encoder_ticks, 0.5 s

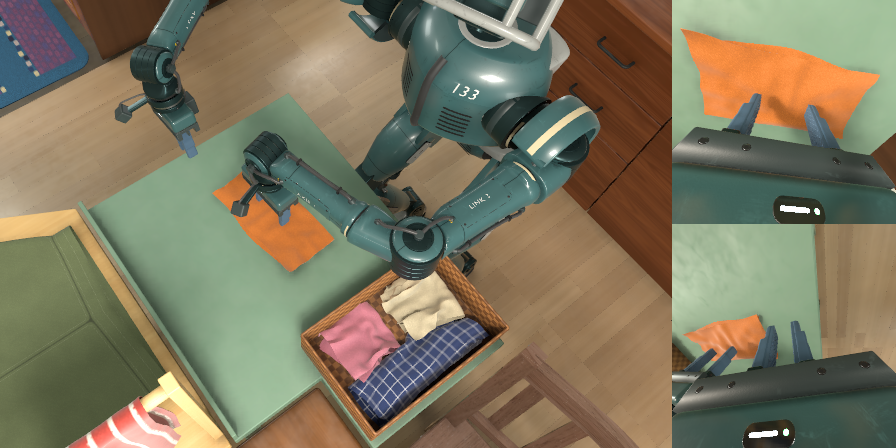R joints 100 52 -102 85 -71 79 31, 518 -261 81, 0 26 -97, 0 -97 -26, 20. L joints 90 2 -92 79 91 -88 81, 448 -67 42, -1 0 -100, 8 -100 0, 62. Torso joints 246. Base. Camera 734 437 1212, -28 -31 -91, -79 61 4
3190,2638,890,3020,1246,2945,2406,20,3072,2071,1001,2942,3081,1046,2970,62,246,0,0,2048

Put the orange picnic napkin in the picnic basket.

3191,2638,890,3021,1245,2944,2407,20,3062,2071,995,2941,3072,1055,2972,62,246,0,0,2048
